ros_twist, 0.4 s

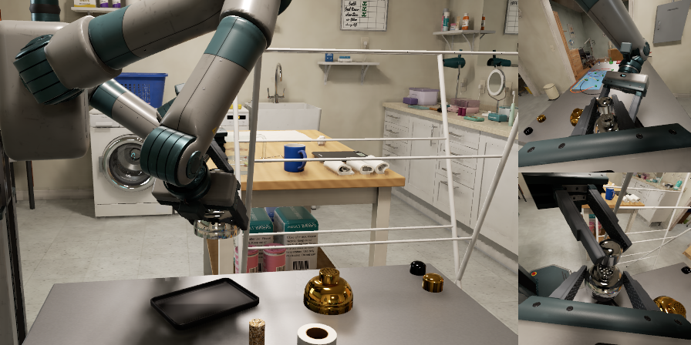R 349 -437 122, 42 67 -61, 85 -53 0, 84. L 344 -441 211, 11 -95 -29, -99 -12 0, 35. Camera 133 -1308 418, 31 92 -22, 95 -32 1

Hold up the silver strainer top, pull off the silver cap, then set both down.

right_twist: {linear: {x: 0.094, y: -0.171, z: 0.009}, angular: {x: -0.01, y: 0.00, z: 0.17}}
right_gripper: {position: 0.075}
left_twist: {linear: {x: -0.018, y: -0.049, z: -0.035}, angular: {x: 0.00, y: 0.00, z: -0.02}}
left_gripper: {position: 0.025}
